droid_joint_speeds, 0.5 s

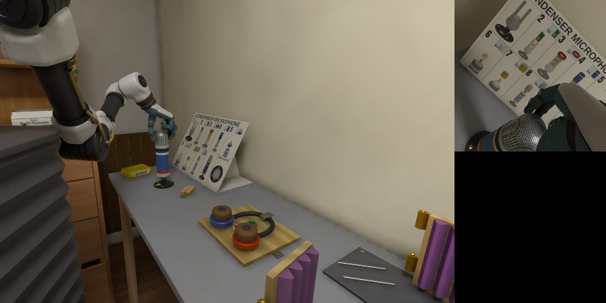R joints 30 -6 86 -33 -91 42, 554 -265 202, -1 0 -100, 66 -75 -1, 54, tips 15 12 124, 24 81 126, 6 81 126, -10 40 62, -22 41 56. Torso joints 442. Base. Camera -410 -451 402, 96 -7 -26, -7 -100 2

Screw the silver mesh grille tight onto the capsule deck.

[-0.10, 0.50, 0.33, 1.53, 0.05, -1.53, 0.44, 0.000, 0.000, 0.000, 0.000, 0.000, 0.000, 0.000, 0.000, 0.000, 0.000, 0.000, 0.000, 0.000, -0.001, 0.003, 0.000, 0.000, 0.000, 0.000]
